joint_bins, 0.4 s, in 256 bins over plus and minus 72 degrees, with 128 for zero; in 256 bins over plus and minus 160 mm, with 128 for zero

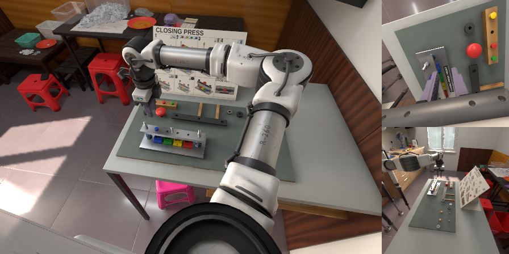R joints 16 103 -93 104 -78 84 -9, 641 292 939, 0 0 -100, 100 10 0, 27. Torso joints 629. Base. Camera 242 22 1414, 60 18 -78, 29 -96 0

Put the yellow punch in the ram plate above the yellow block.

110 123 123 93 126 130 111 63 128 128 128 128
